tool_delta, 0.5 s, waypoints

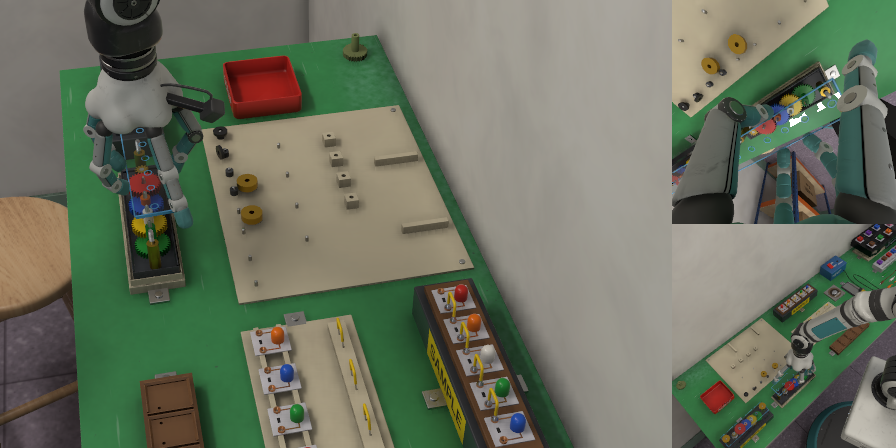R -218 789 990, -1 100 6, -97 0 -25, 51, tips 0 -34 147, 102 -33 138, 19 27 147, -20 27 146, -101 -33 138. Base. Camera 904, 1 66 75, 100 -1 0

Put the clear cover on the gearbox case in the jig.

R505507506500500503485t500505499i505498495m499496499r500497499l500500500 B500500500
